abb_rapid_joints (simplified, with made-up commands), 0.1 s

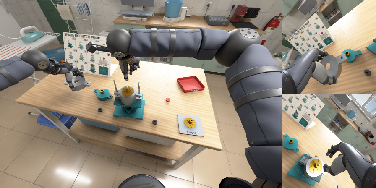R joints 103 15 -92 98 66 -93 95, 551 8 258, 0 0 -100, 97 -23 0, 32, tips 15 24 124, 24 70 125, 6 71 125, -10 40 67, -21 39 60. L joints 89 58 -90 93 75 -56 27, 623 289 176, -1 -1 -100, -97 24 1, 82, tips 14 -1 124, 21 -97 126, 4 -98 125, -13 -94 122, -28 -95 107. Torso joints 755. Base. Head -6 48. Camera 129 -8 586, 67 -7 -74, -11 -99 0
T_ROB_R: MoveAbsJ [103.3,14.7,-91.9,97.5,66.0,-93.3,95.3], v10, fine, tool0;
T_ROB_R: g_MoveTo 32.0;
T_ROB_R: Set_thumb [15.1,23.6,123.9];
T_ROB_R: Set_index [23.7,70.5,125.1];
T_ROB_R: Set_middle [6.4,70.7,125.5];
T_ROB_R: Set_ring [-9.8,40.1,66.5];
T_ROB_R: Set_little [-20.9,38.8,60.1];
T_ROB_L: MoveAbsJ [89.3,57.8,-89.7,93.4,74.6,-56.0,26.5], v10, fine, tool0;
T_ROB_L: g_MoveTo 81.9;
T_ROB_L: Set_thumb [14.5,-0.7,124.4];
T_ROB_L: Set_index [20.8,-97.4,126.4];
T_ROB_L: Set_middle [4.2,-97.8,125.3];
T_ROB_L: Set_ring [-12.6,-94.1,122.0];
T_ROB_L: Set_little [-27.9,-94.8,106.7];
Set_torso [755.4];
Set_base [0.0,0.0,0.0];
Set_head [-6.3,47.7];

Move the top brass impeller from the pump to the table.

T_ROB_R: MoveAbsJ [103.0,13.5,-91.8,98.5,66.1,-94.3,97.2], v150, fine, tool0;
T_ROB_R: g_MoveTo 32.3;
T_ROB_R: Set_thumb [15.2,23.5,123.9];
T_ROB_R: Set_index [23.6,70.8,125.1];
T_ROB_R: Set_middle [6.3,71.1,125.0];
T_ROB_R: Set_ring [-10.1,40.2,65.8];
T_ROB_R: Set_little [-21.5,38.7,60.2];
T_ROB_L: MoveAbsJ [84.6,58.6,-90.1,89.3,73.7,-50.4,22.7], v300, fine, tool0;
T_ROB_L: g_MoveTo 66.6;
T_ROB_L: Set_thumb [14.0,-33.9,122.4];
T_ROB_L: Set_index [20.4,-84.8,128.3];
T_ROB_L: Set_middle [5.2,-81.6,125.0];
T_ROB_L: Set_ring [-12.1,-90.6,122.3];
Set_base [0.1,0.0,0.0];
